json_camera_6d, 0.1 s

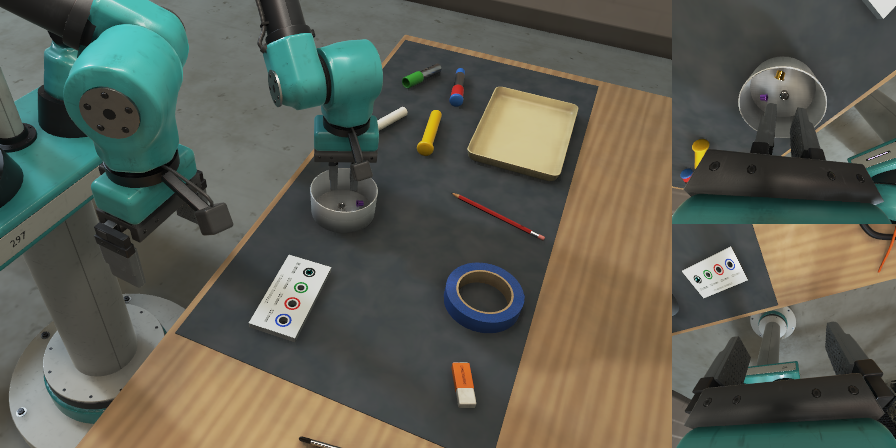R -189 17 678, -3 72 70, -49 60 -64, 94. L 12 -75 1004, -3 71 70, -100 -1 -3, 21. Camera 723, 3 -72 -70
{"right": {"position": [-0.189, 0.017, 0.678], "rotation": [0.873, 0.357, -0.331, -0.486, 0.600, -0.636], "gripper": 0.094}, "left": {"position": [0.012, -0.075, 1.004], "rotation": [0.018, 0.700, -0.714, -0.999, -0.008, -0.033], "gripper": 0.021}}

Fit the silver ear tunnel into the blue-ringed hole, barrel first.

{"right": {"position": [-0.189, 0.017, 0.678], "rotation": [0.873, 0.357, -0.331, -0.486, 0.600, -0.636], "gripper": 0.094}, "left": {"position": [0.011, -0.057, 1.022], "rotation": [0.019, 0.700, -0.714, -0.999, -0.007, -0.034], "gripper": 0.021}}
